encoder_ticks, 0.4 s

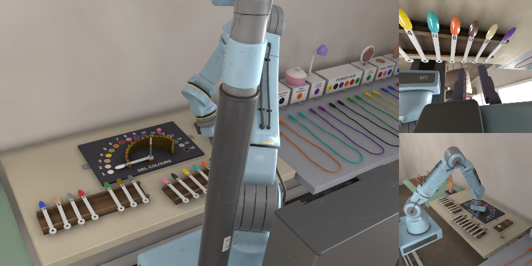R joints 35 37 25 119 -57 63 -26, 409 -165 897, -37 -21 -90, 48 -88 1, 22. Torso joints 524. Base. Camera -444 513 1679, 68 -48 -56, -53 -84 8
2448,2473,2328,3407,1395,2767,1754,22,524,0,0,2048

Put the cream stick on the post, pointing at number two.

2525,2509,2282,3412,1465,2713,1847,22,524,0,0,2048
